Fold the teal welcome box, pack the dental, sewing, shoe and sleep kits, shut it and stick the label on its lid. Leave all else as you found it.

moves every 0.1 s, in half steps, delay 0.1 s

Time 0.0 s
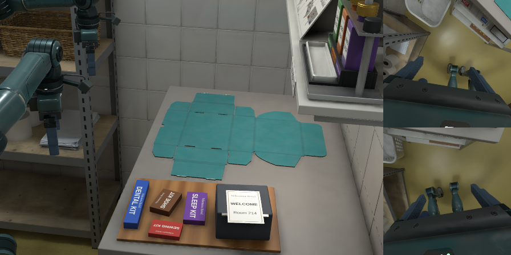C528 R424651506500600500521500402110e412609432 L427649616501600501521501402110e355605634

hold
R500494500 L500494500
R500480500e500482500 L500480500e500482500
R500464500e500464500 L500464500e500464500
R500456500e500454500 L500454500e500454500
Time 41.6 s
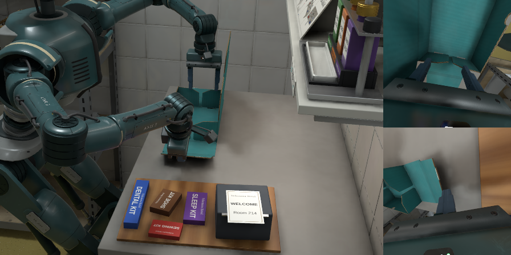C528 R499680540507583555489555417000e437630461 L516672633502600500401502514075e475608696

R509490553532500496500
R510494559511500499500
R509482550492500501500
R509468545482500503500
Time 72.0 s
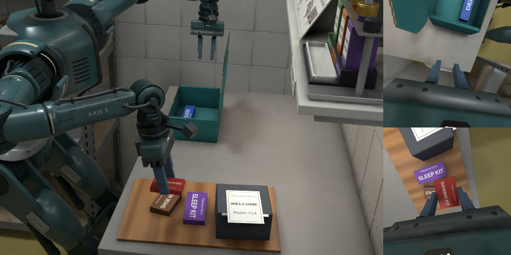C528 R493662489520598496483499401047e416613454 L518657661498598483401500512030e456611711

R513500607e564458521
R513498607
R513498607
R513498607
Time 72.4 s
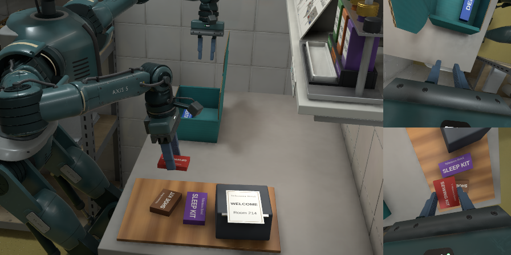C528 R496662511520598496484499401047e431605460 L518657661498598483401500512030e456611711

R512500608e580462551
R513498610501498498500
R515498608
R513498607
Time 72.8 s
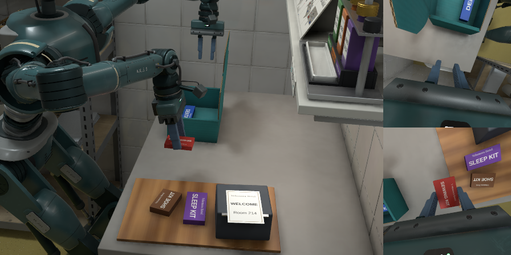C528 R498662531521598496484499401047e448598472 L518657661498598483401501512030e456610711

R517498605e571478577
R522500606502498501500e567480585
R527502606
R529502604501498498500
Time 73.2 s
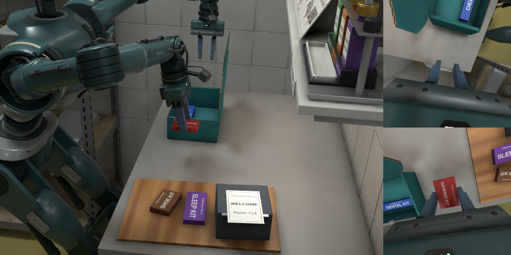C528 R502662554520598496485499401047e463594490 L518657661498598483401501512030e456610711

R529502604
R529502604e542500595
R529500604e535502600
R530500603e530506600
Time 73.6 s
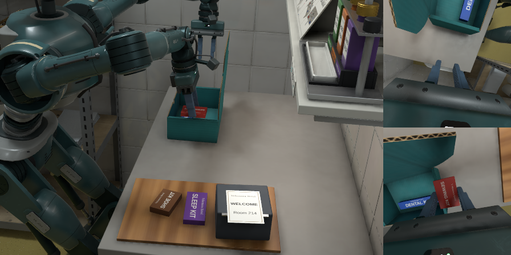C528 R509662579520598497485500401047e473595511 L518657661498598483401500512030e456611711

R530504603500498500500e524514600
R529508601e517518602
R528522599
R525532588
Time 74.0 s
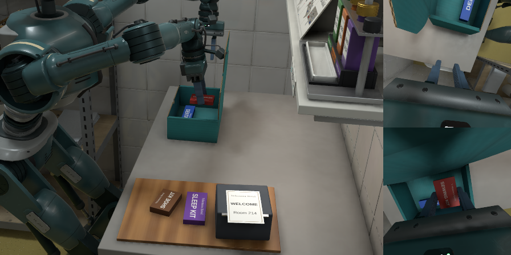C528 R514664598520598496486499401047e477599533 L518657661498598483401500512030e456611711

R516524551
R508510518
hold
R501500498
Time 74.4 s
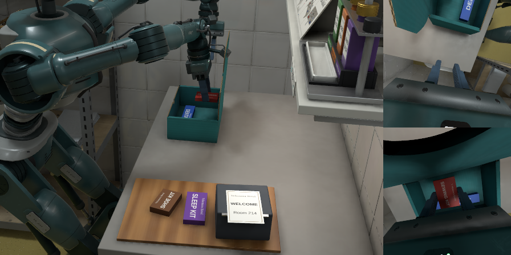C528 R517668607520598497486500401047e478603540 L518657661498598483401501512030e456610711

R501498498501500498500
hold
R500518500
R499550502500498500500
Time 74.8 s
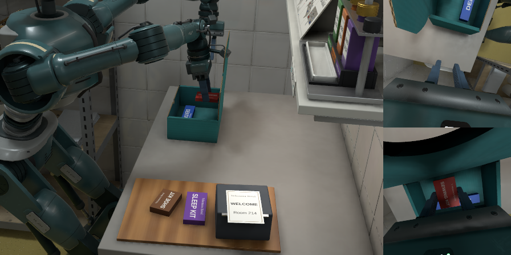C528 R517669607521598497486500401047e478603540 L518657661498598482401501512030e456610711

R497574500e508532507
R497582500e508536509
R499570502e506536508
R500552500e505528507
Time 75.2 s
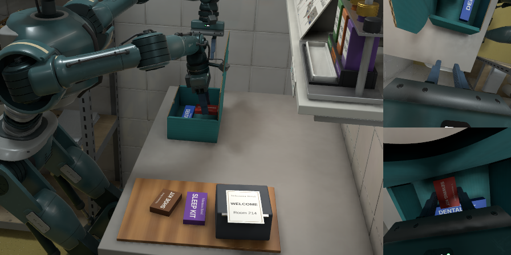C528 R517683607520598497487500401047e479611541 L518657661498598482401501512030e456610711

R500530500
R500512500
R500502500500500500507
hold
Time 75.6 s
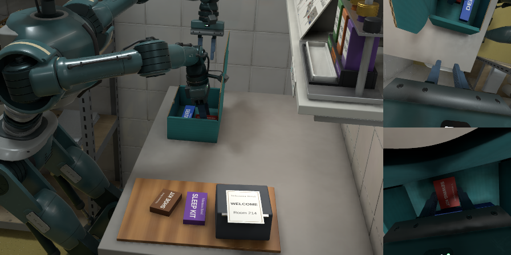C528 R517688607521598497487500401048e480613542 L518657661498598483401501512030e456610711

hold
hold
hold
hold
R500454500
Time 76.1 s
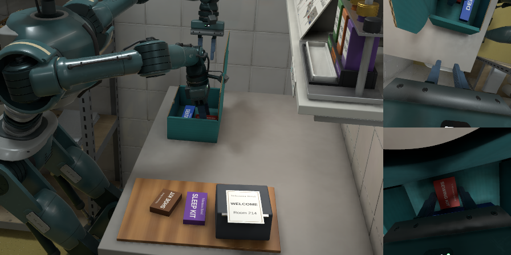C528 R517688607521598497487500401054e480613542 L518657661498598482401500512030e456610711

R500410497500498500500
R495394485500494500500e490440472
R489408464500488500506e489442451
R477440435500478500500e491456418
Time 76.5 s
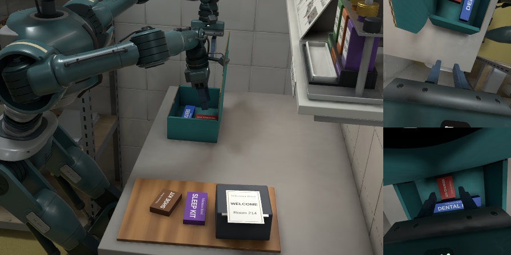C528 R515667602521598499494500400060e478602535 L518657661498598482401500512030e456611711

R469470410499468502500e489472390
R464490398499464502500e483484382
R464494395499464502500e474492380
R463494396502464501500e466500380
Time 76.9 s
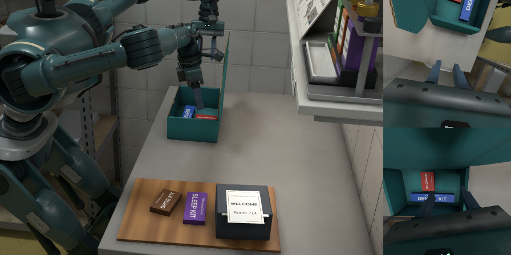C528 R507664581521598504519500402060e474597511 L518657661498598482401500512030e456611711

R464494395502462501500e458504384
R464496395499462502500e448506389
R464496395499464502500
R464496395499464502500
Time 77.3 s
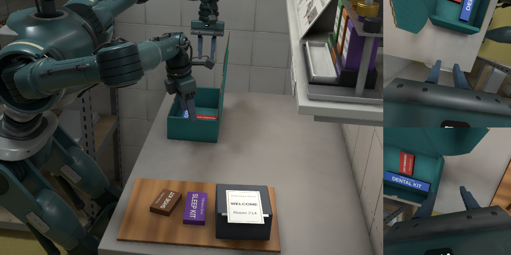C528 R501663562519598509542500409060e463599487 L518657661498598482401500512030e456611711

R467496395499462502500
R474500393499462502500
R481502391499464502500e416530422
R485506389499464502500e416528435
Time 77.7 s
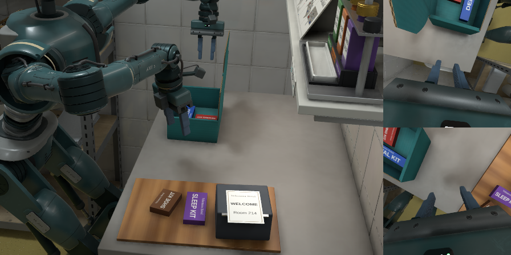C528 R495663539516598514565500424060e446605468 L518657661498598482401501512030e456610711

R488506389499462502500
R489506390500462500500
R489504390500462500500
R489504390499464502500
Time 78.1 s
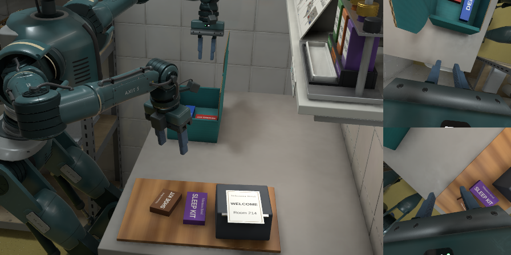C528 R493664516512598518583500444060e429612458 L518657661498598482401500512030e456611711

R488510392497464500500
R491536410498468499500
R492558432500476500500
R496544465499488502500
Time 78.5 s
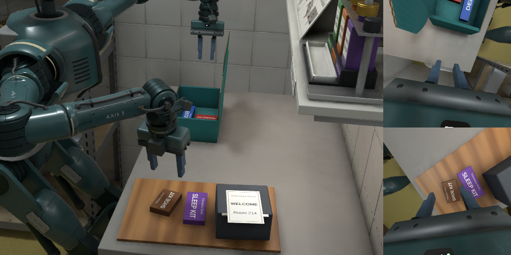C528 R491670497508598520593500463060e418618454 L518657661498598482401501512030e456611711

R499516489
R500500500
R500500500
R500506500
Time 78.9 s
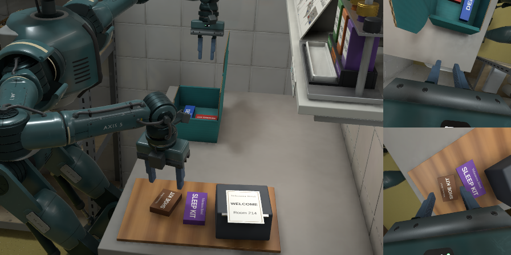C528 R490672495507598519594500465060e418619454 L518657661498598482401501512030e456611711

R502534501e500498500
R500564500
R500570500
R498560499
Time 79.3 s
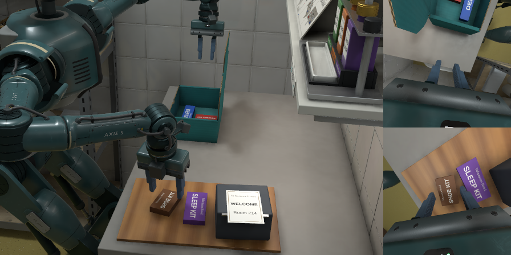C528 R490684495507598519594500465060e418620454 L518657661498598483401500512030e456611711

R500534500
hold
hold
hold
R500500500500500500497
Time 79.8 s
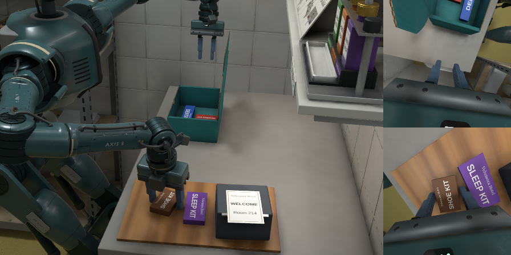C528 R491687495507598519594500465060e419621454 L518657661498598482401501512030e456611711

hold
hold
R500500500500500500497
hold
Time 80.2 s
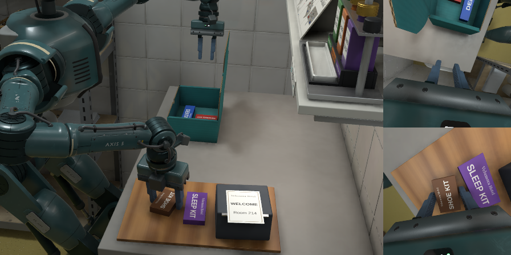C528 R491687495507598519594500465054e419621454 L518657661498598482401500512030e456611711

R500500500500500500497
hold
R500500500500500500497
hold
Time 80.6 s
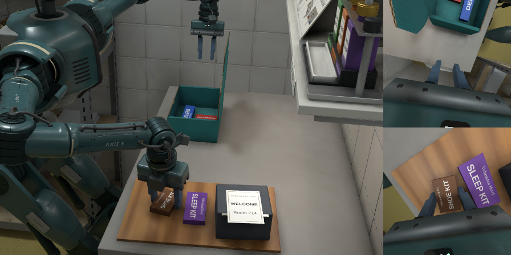C528 R491687495507598519594500465049e419621454 L518657661498598482401500512030e456611711

R500500500500500500497
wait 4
R500458503500504500500
R500414506500508500500
R498394514500520500500
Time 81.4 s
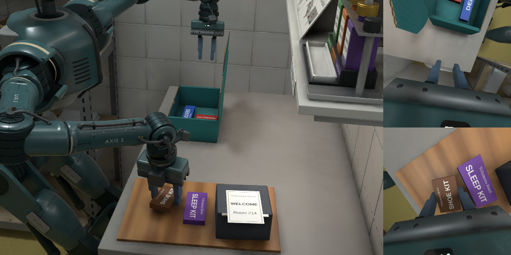C528 R491678496508598519593500462049e418620454 L518657661498598482401500512030e456611711

R496406529500534500500
R501432557500540500500e520472507
R507460583500542500500e544468514
R511482600500540500500e560466520
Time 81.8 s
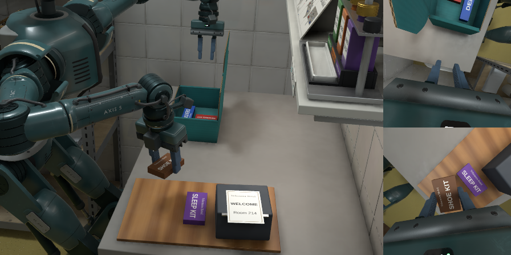C528 R491663507513598516579500439049e422614455 L518657661498598483401501512030e456611711

R512496603500540500500
R512498603500538500500
R513498604503538500500
R513498604503538500500
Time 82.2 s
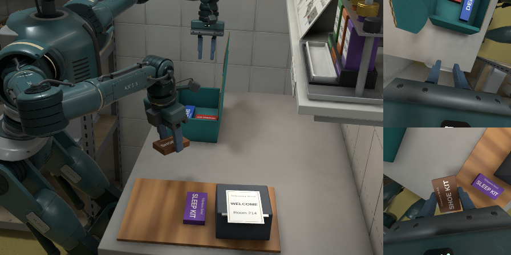C528 R493663529517598512559500420049e438608463 L518657661498598483401500512030e456611711

R512498603501538498500e583462564
R519498601500538500500e583462575
R525498599500538500500e581468584
R532502597500538500500e577478588
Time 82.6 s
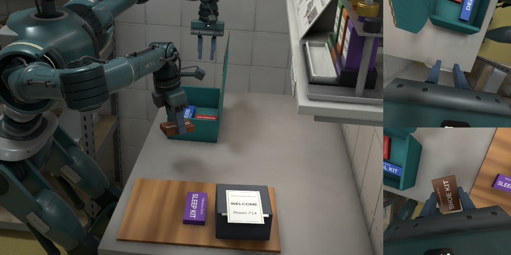C528 R497662550519598507535499406049e456600478 L518657661498598483401500512030e456611711

R539502595501538498500e569480594
R542502595501538498500e561484601
R542502592501538498500e553490601
R542504592501538498500e546496606
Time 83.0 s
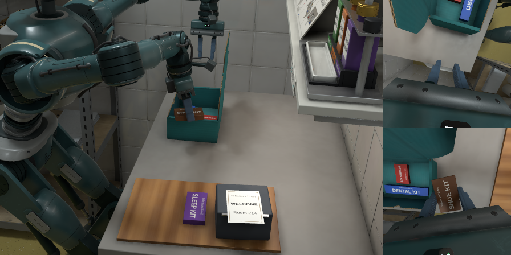C528 R505663570521598501508499400049e469597499 L518657661498598483401500512030e456611711

R542508592501536498500e539502608
R538522591501526498500e533514603
R531532583501516498500e526526589
R519526551500508500500e514520554
